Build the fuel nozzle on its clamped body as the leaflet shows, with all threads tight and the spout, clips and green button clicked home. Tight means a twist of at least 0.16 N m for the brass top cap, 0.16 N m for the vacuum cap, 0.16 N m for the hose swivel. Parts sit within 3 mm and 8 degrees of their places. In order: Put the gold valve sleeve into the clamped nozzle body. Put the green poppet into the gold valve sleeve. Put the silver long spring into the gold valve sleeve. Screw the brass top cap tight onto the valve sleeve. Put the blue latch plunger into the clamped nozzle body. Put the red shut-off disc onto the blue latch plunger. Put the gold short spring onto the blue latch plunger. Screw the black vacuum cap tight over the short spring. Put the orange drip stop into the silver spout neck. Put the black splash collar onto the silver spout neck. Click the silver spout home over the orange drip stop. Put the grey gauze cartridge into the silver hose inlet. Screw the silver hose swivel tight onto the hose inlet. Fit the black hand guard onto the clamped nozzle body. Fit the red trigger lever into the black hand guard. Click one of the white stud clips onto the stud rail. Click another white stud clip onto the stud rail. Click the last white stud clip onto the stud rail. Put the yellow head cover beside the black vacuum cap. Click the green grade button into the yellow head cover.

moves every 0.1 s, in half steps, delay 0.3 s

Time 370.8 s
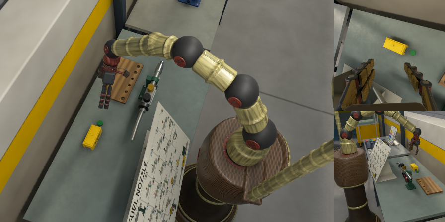C563 R448823420484590459473536589070e532700403

R456606440542418502500
R460602445537422499500
R471586456529440498500
R484568472519460498500
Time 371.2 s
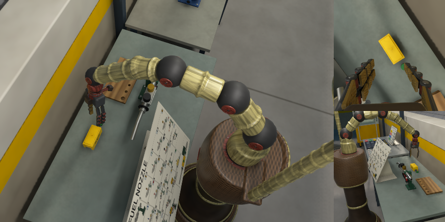C563 R439844407495598483424507564070e520713389

R496544488510480500500
R503526498503494500500
hold
hold
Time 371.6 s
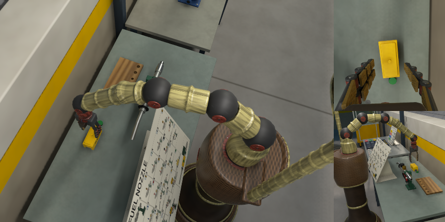C563 R433861399500600500405500531070e513725380

hold
R503498500
hold
hold
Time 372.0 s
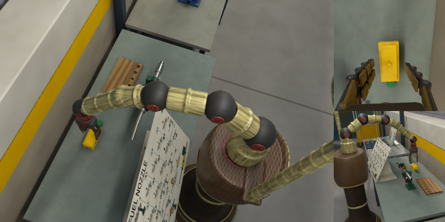C563 R433863399500600500405500530070e513726380

R504496502
R506496505
hold
hold
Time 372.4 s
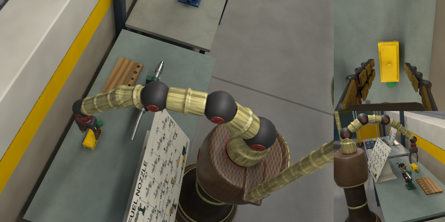C563 R433863399500600500405500530070e513726381

hold
R501502502
R501510502
R502522503
R502528503
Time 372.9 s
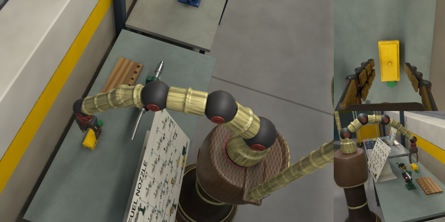C563 R433863399500600500405500530070e513726381

R502530503
R503530500
R503528500
R503526500
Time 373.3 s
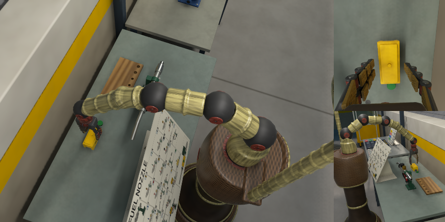C563 R433869400500600500405500530070e512731381

R503518500
R503510500498500501482
R503504500
hold
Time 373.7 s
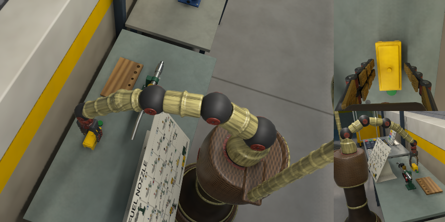C563 R433875400500600500405500530070e511736381

hold
hold
hold
hold
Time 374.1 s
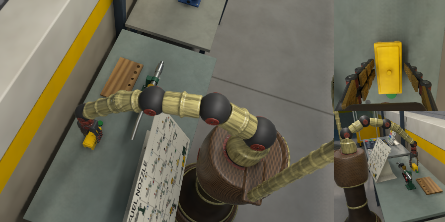C563 R433876400500600500405500530066e511737382

hold
R504494502
R504486502
R506474505
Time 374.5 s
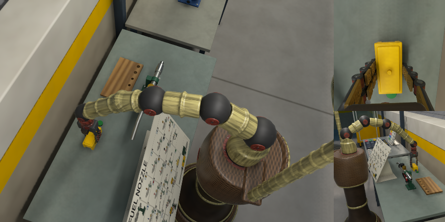C563 R433876400500600500405500530055e511737382

R519452518
R537434535
R557418557
R574414572
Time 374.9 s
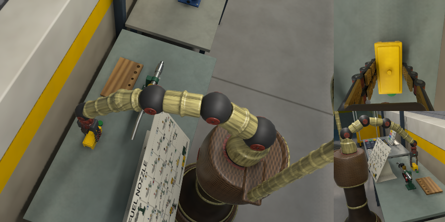C563 R434872401500600500405500530055e512733382

R581412579
R583412577
R584412572
R584408566
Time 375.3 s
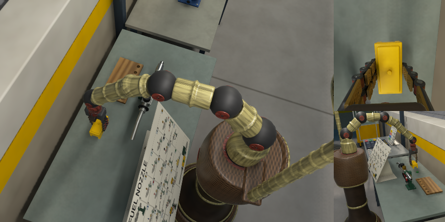C563 R447856414499600500405499530055e521714389

R588406561
R589406560
R591408558
R593412557
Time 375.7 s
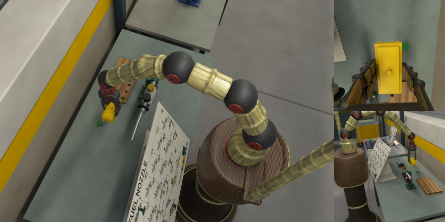C563 R463839428499600499405499530055e534696395

R600424554
R611440551
R620460544
R619472539
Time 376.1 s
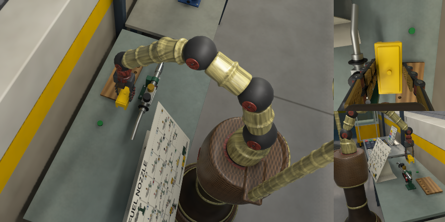C563 R479823438499600499405499530055e545685398

R598494528500498497500
R565508518
R531518507
R508516501
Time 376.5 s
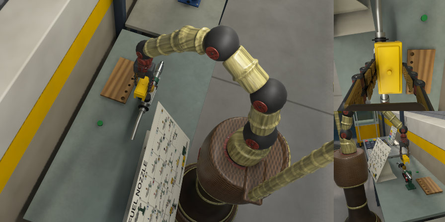C563 R503816448499600499405499530055e562673400

R502508499
hold
hold
hold
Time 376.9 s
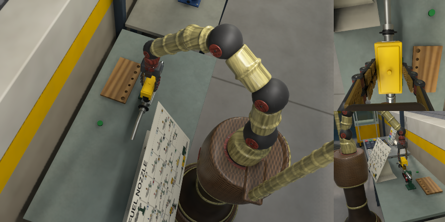C563 R507820450500600499404500530055e562675402

R502496499
hold
hold
R498496494
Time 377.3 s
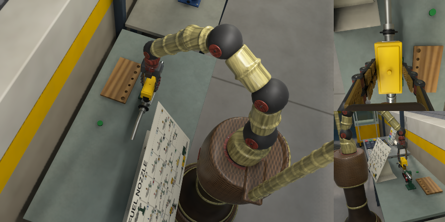C563 R507820450500600500404500530055e562675402

R498496494
hold
hold
R502506496502502499500
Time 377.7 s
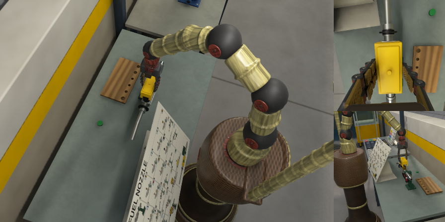C563 R507820449500600500404500530055e562675402

R502516496
R501526494502500496500
R496526495501500494500
R496526495501500492500
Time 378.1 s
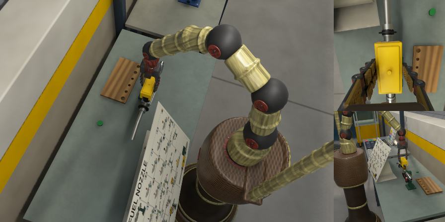C563 R507822449501600500405501530055e561676402

R498522497
R500516497500500497500
R503510498
R503504498
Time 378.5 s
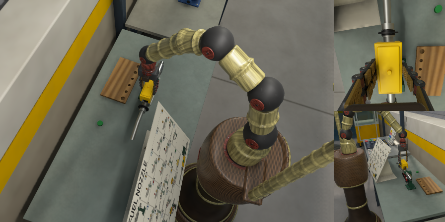C563 R506828449505600501405505530055e557680404

R503502498
R505500496
R505498496
R506496498
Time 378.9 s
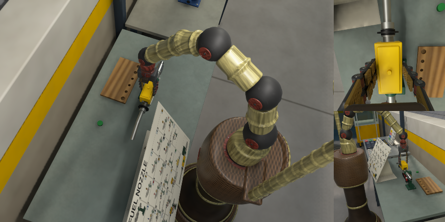C563 R506830449506600500405505530055e556681405

R504498499
R504500499501500504500
R506504498501500507500
R506504498499500508500
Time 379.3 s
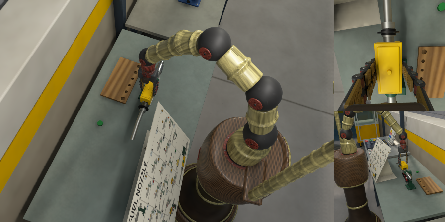C563 R507831449505600500405505530055e556681405

R503504498501500507500
R503502498
hold
hold
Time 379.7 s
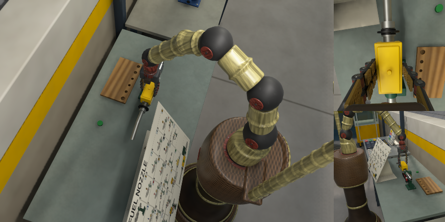C563 R507832449500600500405500530055e558681405

hold
hold
hold
R502496496
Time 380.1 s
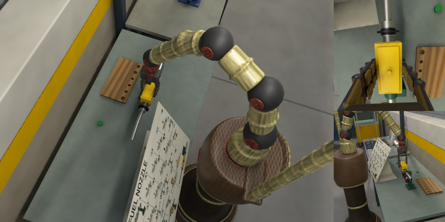C563 R507833449500600501405500530055e558681405

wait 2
R503502498
R503508498
R503512498
R503510498
hold
R502498496500500500510
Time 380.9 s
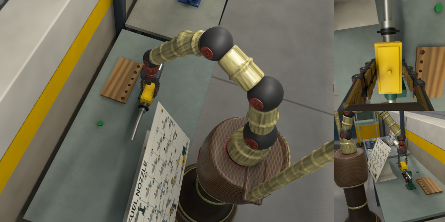C563 R507834449500600501405499530055e557682406

hold
hold
hold
hold
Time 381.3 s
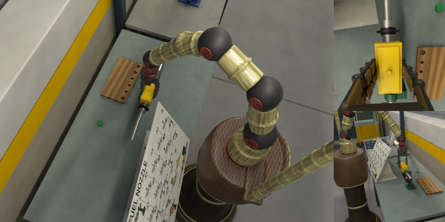C563 R507835449500600501405500530055e557683406

R502496499
hold
hold
hold
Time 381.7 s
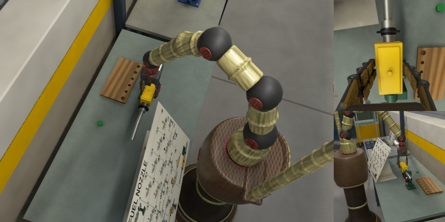C563 R507835449500600500405500530065e557683406

R500486497
R500476497
R498458497
R492448493500504500480
R465448487500510500500
R437462478500518500500
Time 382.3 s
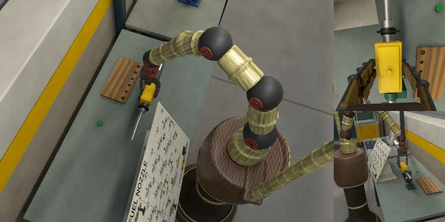C563 R507832449500600500405500530065e558680405

R405480470500528500500
R389498465498534501500
R389528462498536501500
R398550463498538501500
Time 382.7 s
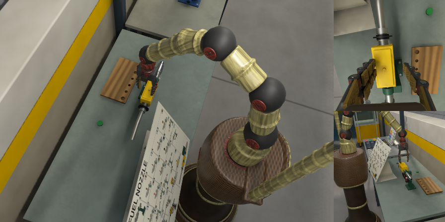C563 R498824446500600501408499539058e555679401

R407572461500538500500
R409580462501534502500
R415590462500526503500
R416592464501520504500
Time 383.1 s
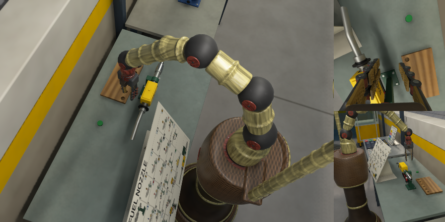C563 R476831439501600500421501561045e540691400

R419594467501516504500
R420596466500514503500
R424594468500512503500
R430592468501510502500
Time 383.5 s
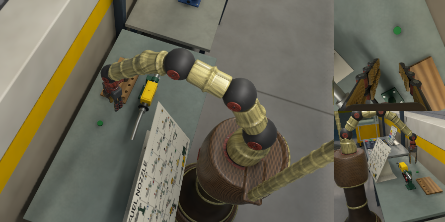C563 R459849431501600500433501574046e526710398

R449580476502506503500
R468564485501504504500
R486540495
R497522500
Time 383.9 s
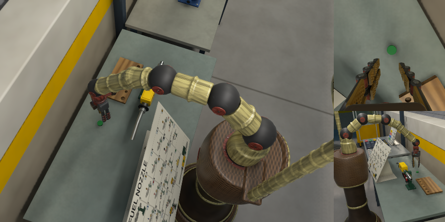C563 R443868424502600500439501579046e516731395

hold
R503500500
hold
hold
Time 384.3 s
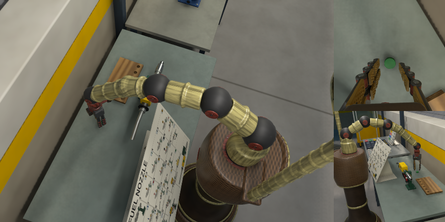C563 R440877423500600500440500580046e515737395

hold
hold
R504496502
hold
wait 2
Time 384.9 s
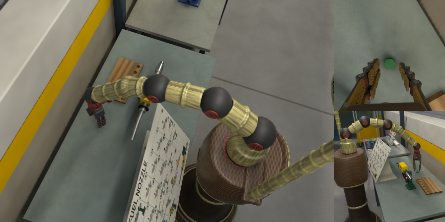C563 R440877423500600500440500580046e515737395

R502504499
R502512499
R503524498
R503528500500502500500
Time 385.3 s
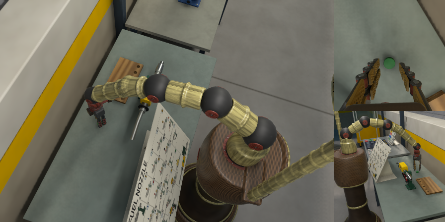C563 R440877424500600500440500580045e515737395

R503524500
R503516500500500500475
hold
hold
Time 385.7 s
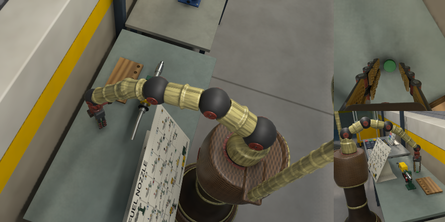C563 R440883424500600500441500581045e514743395

hold
hold
hold
hold
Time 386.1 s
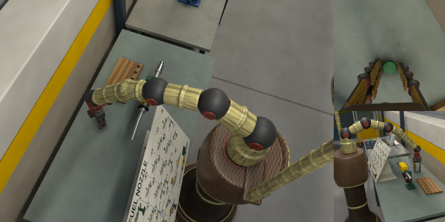C563 R440884423500600500440500580033e514744395

hold
hold
hold
R502496499
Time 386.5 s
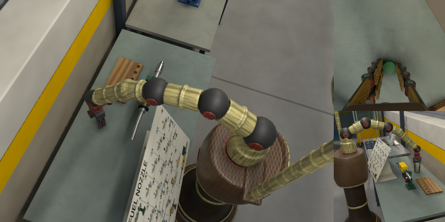C563 R440884423500600500440500580030e514744395

R503486500
R506472501500502500500
R522446508500510500500
R539424515500518500500
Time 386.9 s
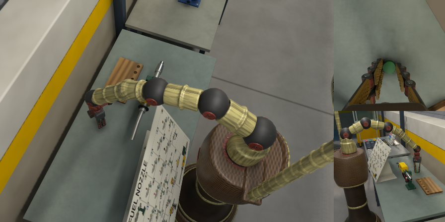C563 R440884423500600500440500580030e514743395

R564404526500530500500
R581398533499538498500
R592394537499542498500
R594396536499540498500
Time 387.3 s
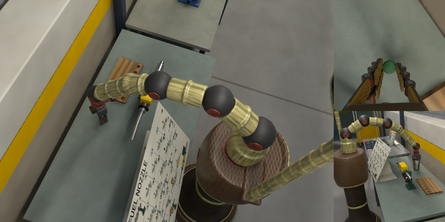C563 R447871426499600501450499587030e518728397

R594396533499538498500
R596398532499536496500
R597398531499536496500
R600398531500536497500
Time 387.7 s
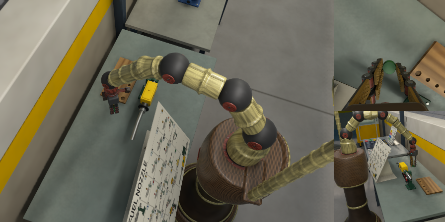C563 R465850434498600500476499597030e531704400

R601400533499538498500
R604404533499538498500
R607414536499538496500
R604426536500538497500
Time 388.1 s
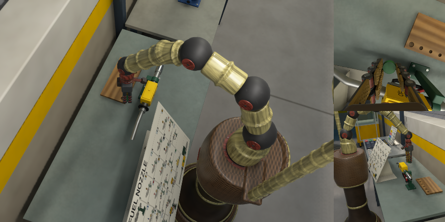C563 R484830441499600500501500600030e547685400

R583454529500532497500
R559482517500522497500
R530504509
R510512503499504498500
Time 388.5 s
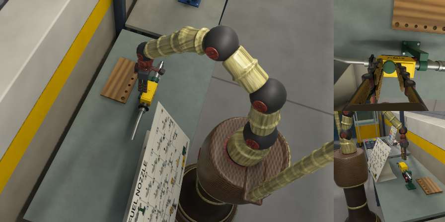C563 R504816448499600500526500597030e562673400

hold
hold
hold
R505496496
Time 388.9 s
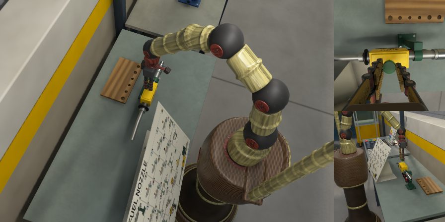C563 R507818449500600499530500595030e563673402

hold
hold
hold
R499498496
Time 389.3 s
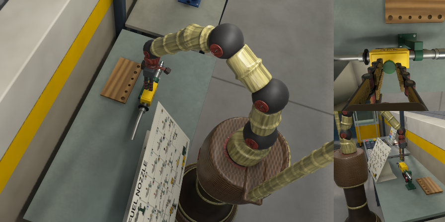C563 R507818449500600500530500595030e563673401

hold
hold
hold
R502508499
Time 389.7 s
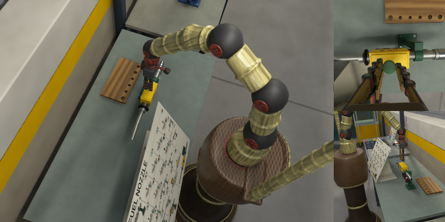C563 R507818449500600500530500595030e563673401

R502520499
R503528500
R501524502503500500500
R502520499
R502514496
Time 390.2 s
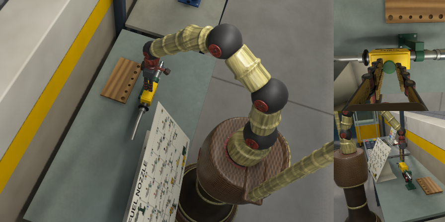C563 R507821449500600499530500595030e561675403

R502512496
R503510498
R502506499
hold
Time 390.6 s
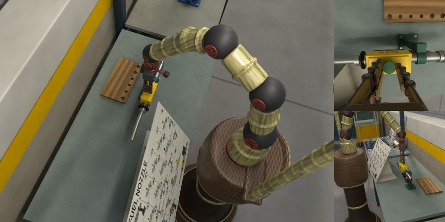C563 R507826450500600500530500595030e560677404

hold
hold
R503504498
R503514498
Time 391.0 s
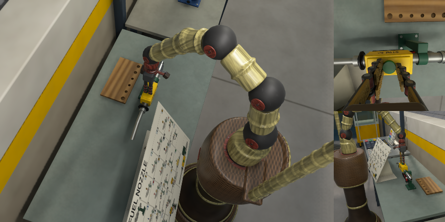C563 R507828450500600500530500595030e559678404

R503522498
R503528498
R503530498
hold
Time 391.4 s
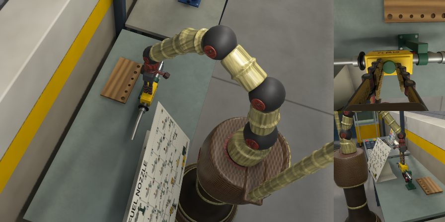C563 R507828450500600501530499595030e559679405

hold
R503518498
R503508498
R503498498
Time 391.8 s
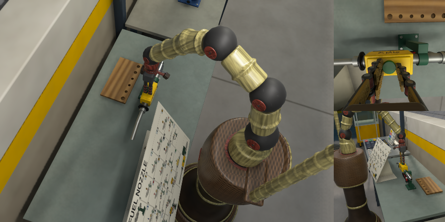C563 R507828450500600501530499595030e558680405

R503490498
R503488498
hold
hold
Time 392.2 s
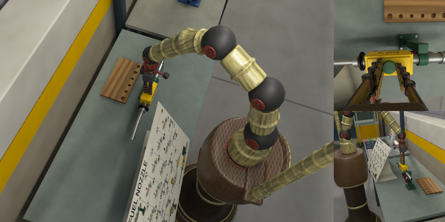C563 R507828450500600500530500595029e559679405

hold
hold
hold
R502500499
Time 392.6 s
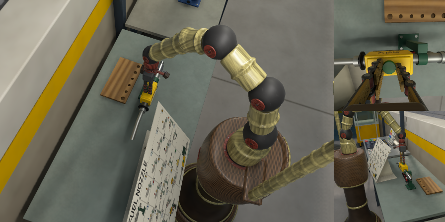C563 R507827450500600500530500595029e559678404

R502502499500500500511
R503502498
hold
hold
hold
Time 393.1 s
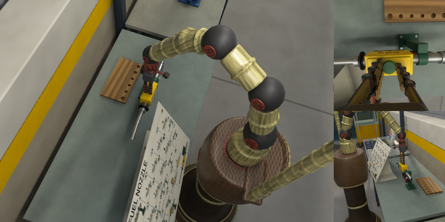C563 R507828450500600500530500595029e559679405

hold
R500496497
R499488496
R499476488500496500500
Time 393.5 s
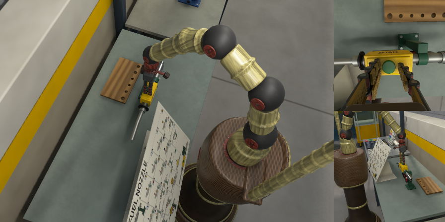C563 R507828450500600500530500595041e559678404

R493460465499490498500
R486448437499482498500
R476444404498472497500
R469446382496466495500
